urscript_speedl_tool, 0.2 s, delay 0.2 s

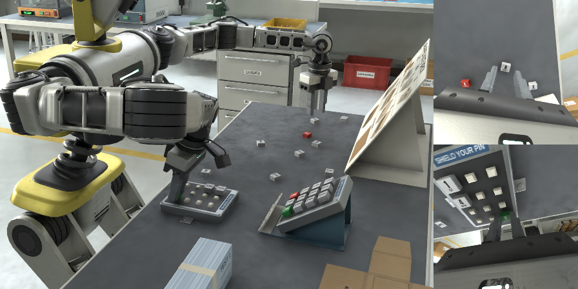R -92 545 960, -27 96 11, -38 0 -93, 20. L 301 545 1461, 0 100 0, 85 0 52, 36. Base. Camera 588, 0 41 91, 100 1 0

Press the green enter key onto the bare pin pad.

speedl(in_tool([0.002, 0.001, 0.007, 0.04, -0.02, 0.00]), a=5) # right
rq_move(255) # right
speedl(in_tool([0.000, -0.002, 0.076, -0.01, -0.02, 0.04]), a=5) # left
rq_move(172) # left
set_base([0.000, 0.000, 0.00])
